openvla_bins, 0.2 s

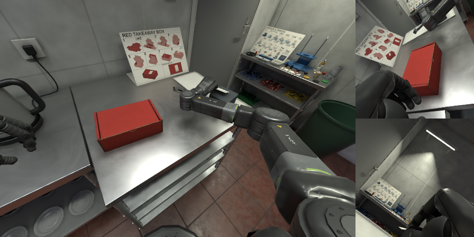R 180 -171 729, 52 2 85, 45 -86 -25, 0, tips 14 41 124, 17 51 125, 6 45 62, -10 42 56, -22 42 51. L -343 73 289, 1 61 79, -52 68 -52, 20, tips 15 -30 125, 21 -64 125, 4 -64 126, -13 -65 121, -27 -67 109. Base. Head -24 38. Camera 1280, 6 -70 -71

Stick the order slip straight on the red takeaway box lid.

128 128 128 128 128 128 0 128 128 128 128 128 128 128 128 128 128 128 128 128 128 128 128 128 128 128 128 128 53 128 128 128 128 128 128 128 128 128 128 128 128 128 128 128 128 128 128 128 128
